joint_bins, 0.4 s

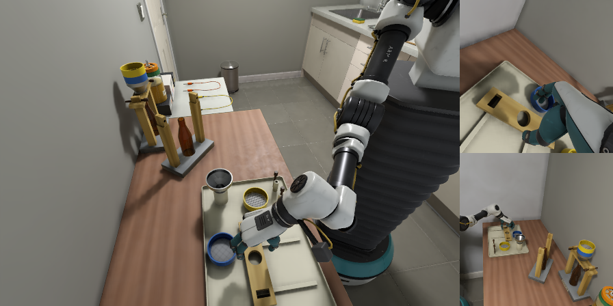R joints 38 8 48 -26 -66 62, 602 -395 77, 1 0 -100, 52 -86 1, 65, tips 15 7 125, 24 87 126, 7 87 125, -10 40 66, -22 39 59. Torso joints 435. Base. Camera 816 -357 619, -66 -30 -69, -39 92 -3

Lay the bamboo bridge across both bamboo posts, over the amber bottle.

131 127 100 122 149 139 175 128 128 128 128 128 128 128 128 128 128 128 128 128 128 128 128 128 128 128
